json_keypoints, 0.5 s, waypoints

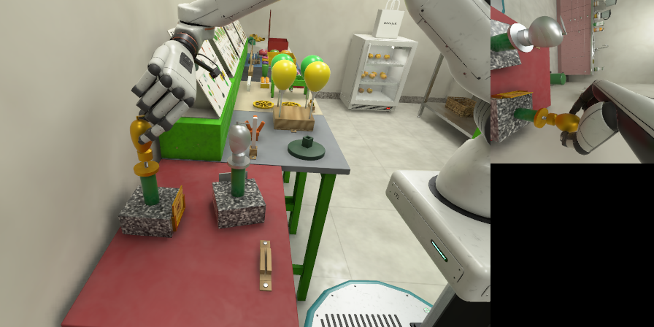R 753 -97 250, 65 31 -69, -43 90 0, 26, tips 22 33 176, 22 97 178, 9 64 89, -14 61 79, -31 59 72. Base. Camera 553 452 506, -3 -85 -52, -100 1 4
{"arm": {"points": [674.6, -134.5, 333.8, 762.6, -118.3, 250.5, 742.5, -76.4, 250.4], "thumb": [21.8, 32.7, 176.4], "index": [21.9, 96.8, 178.2], "middle": [9.0, 64.1, 89.2], "ring": [-14.1, 61.1, 79.5], "little": [-30.9, 58.9, 72.5]}, "base": [0.0, 0.0, 0.000]}

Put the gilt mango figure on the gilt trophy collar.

{"arm": {"points": [676.3, -134.4, 323.1, 761.2, -111.0, 240.2, 747.6, -83.1, 239.9], "thumb": [22.4, 45.0, 174.0], "index": [23.2, 85.9, 175.7], "middle": [9.0, 63.5, 89.5], "ring": [-14.3, 61.5, 79.0], "little": [-30.0, 58.5, 73.1]}, "base": [0.2, -0.2, 0.001]}
